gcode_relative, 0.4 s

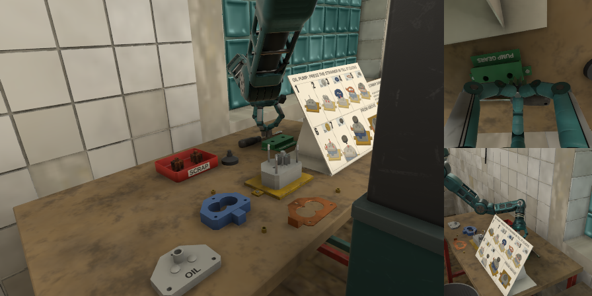R 465 -339 67, -3 -6 -100, 60 80 -7, 7, tips 0 -12 136, 10 6 136, -11 6 136. Base. Camera -174 354 346, 75 -57 -34, -63 -78 -8

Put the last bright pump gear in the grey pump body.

G91 G1 X33.2 Y71.9 Z12.8 A0.7 B0.1 C20.6 S0.0
M100 (thumb) 0.0 1.4 -1.3
M100 (index) -2.9 -1.7 -2.4
M100 (middle) 3.1 -2.7 -2.6
